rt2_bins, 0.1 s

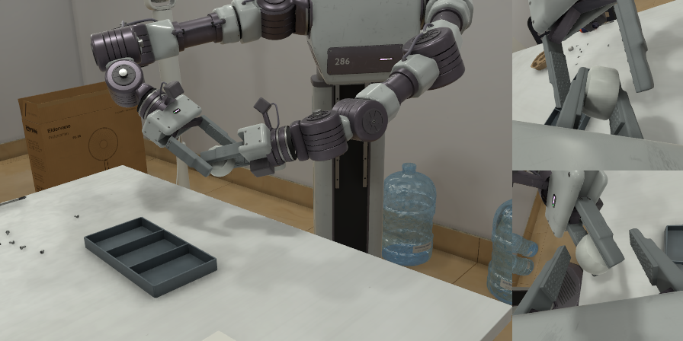R 521 -339 148, 34 75 -57, 86 -49 -14, 84. L 512 -368 137, -23 -94 -25, -68 34 -65, 26. Camera 1524 -270 488, -94 0 -34, 1 100 -4

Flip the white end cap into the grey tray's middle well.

0 128 128 128 128 128 128 99 128 128 128 120 92 119 205
